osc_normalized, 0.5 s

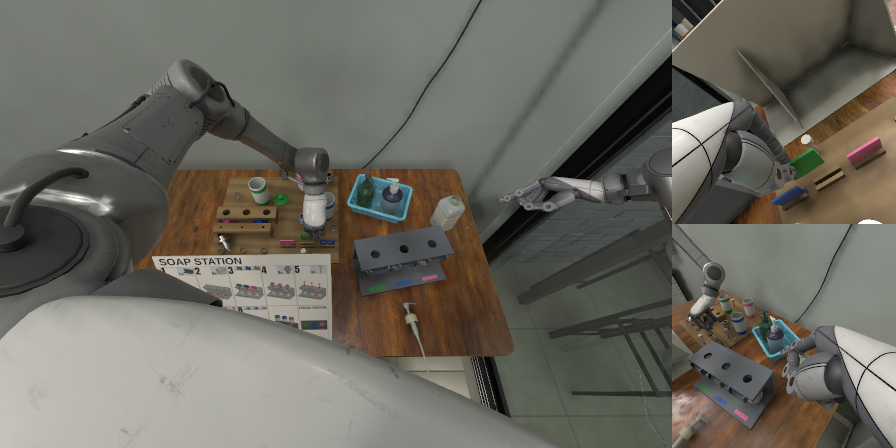R 618 -262 300, -47 33 -82, 68 73 -10, 0, tips 27 85 103, 30 114 134, 5 43 70, -11 40 63. L 487 251 102, 1 -2 -100, 92 40 0, 0, tips 18 -44 134, 18 -58 135, 7 -47 72, -11 -45 63. Base. Head 22 58. Camera 121 26 846, 49 20 -85, 37 -93 0

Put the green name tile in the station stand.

[0.002, -0.001, 0.000, 0.000, 0.000, 0.000, 1.00, 0.000, 0.000, 0.000, 0.000, 0.000, 0.000, 0.000, 0.000, 0.000, 0.000, 0.000, 0.000, -0.092, -0.613, 0.357, -0.082, -0.045, 0.104, 1.00, 0.000, 0.000, 0.000, 0.000, 0.000, 0.000, 0.000, -0.007, -0.017, 0.000, -0.015, -0.018, 0.000, 0.000, 0.000, 0.000, 0.000]
